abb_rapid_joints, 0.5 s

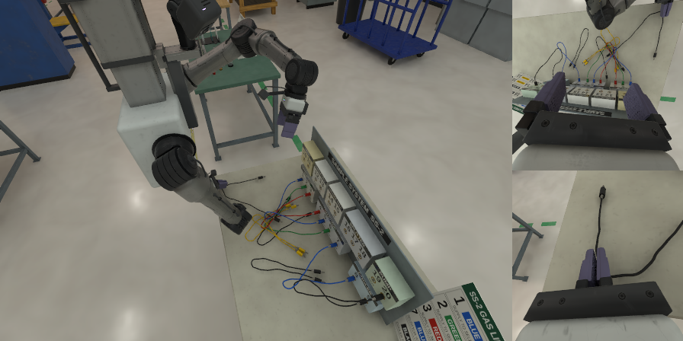R joints 24 4 -123 103 -41 -109 -76, 159 68 39, 87 16 -47, 18 -98 0, 4. L joints 117 -3 -97 80 140 -79 64, 401 -165 524, -34 -21 -92, 17 94 -28, 94. Torso joints 511. Base. Camera 175 -768 1033, 13 66 -74, 96 -26 -6
T_ROB_R: MoveAbsJ [24.1,4.1,-122.7,103.3,-41.1,-108.5,-75.7], vmax, fine, tool0;
T_ROB_R: g_MoveTo 3.7;
T_ROB_L: MoveAbsJ [116.9,-2.5,-97.2,79.6,140.3,-79.0,64.2], vmax, fine, tool0;
T_ROB_L: g_MoveTo 94.0;
Set_torso [510.6];
Set_base [0.0,0.0,0.0];

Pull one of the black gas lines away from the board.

T_ROB_R: MoveAbsJ [22.6,3.5,-121.7,102.6,-42.2,-108.3,-77.0], vmax, fine, tool0;
T_ROB_R: g_MoveTo 5.5;
T_ROB_L: MoveAbsJ [116.8,-2.5,-97.3,79.6,140.3,-78.9,64.2], vmax, fine, tool0;
Set_base [-0.1,0.0,0.0];
